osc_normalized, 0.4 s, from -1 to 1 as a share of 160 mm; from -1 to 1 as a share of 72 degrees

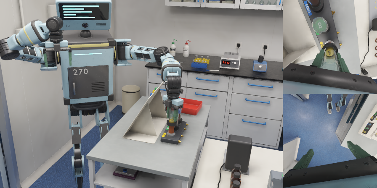R 389 -187 432, 0 0 -100, 0 100 0, 110. L 594 387 143, 0 1 -100, 91 41 0, 39. Base. Camera 1934 -202 840, -89 27 -36, 29 96 1

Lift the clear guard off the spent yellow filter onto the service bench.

[0.000, 0.000, 0.000, 0.000, 0.000, 0.000, -1.00, 0.000, -0.004, 0.251, 0.000, 0.000, 0.000, 0.49, 0.000, 0.000, 0.000]
